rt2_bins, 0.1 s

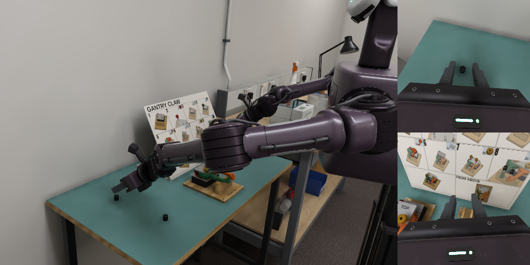R 493 -326 149, 77 1 -64, 1 -100 0, 31. L 734 110 56, 78 -11 -61, -14 -99 0, 36. Base. Camera 229 920 604, 27 -90 -35, -95 -31 6

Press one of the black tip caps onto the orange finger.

0 128 128 128 128 128 128 182 129 128 125 128 128 128 172 128 128 128
